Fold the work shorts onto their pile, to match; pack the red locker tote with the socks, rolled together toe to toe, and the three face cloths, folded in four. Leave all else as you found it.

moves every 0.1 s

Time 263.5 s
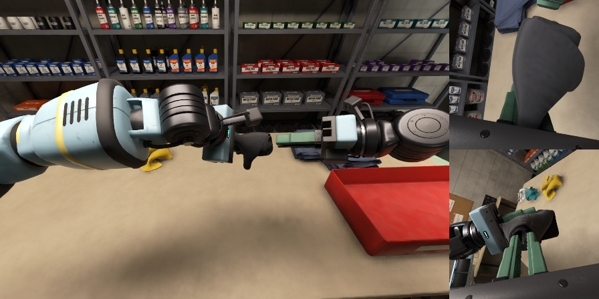C537 R529554329411527537544575550010e634530260 L510568342546568558490568427013e408540290 E494537

B492479484
B493482487
B495486489
B496490492
L499500500499500500504 B497493495
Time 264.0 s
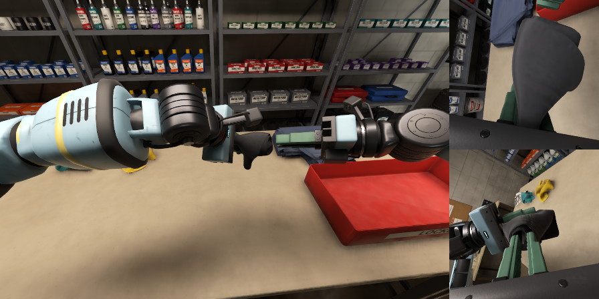C537 R529554328411527537544575550010e635530259 L510568341546568558490568427013e410540290 E494537

hold
hold
B501499500
R499500500 B501497500
B500495500
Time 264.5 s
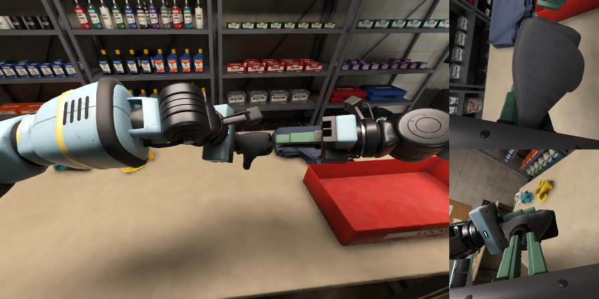C537 R529554328411528537544574550010e636529258 L510568341546568557491568427013e411540290 E494537

B500494500
B500493500
B501493500
B501492500
B501491499
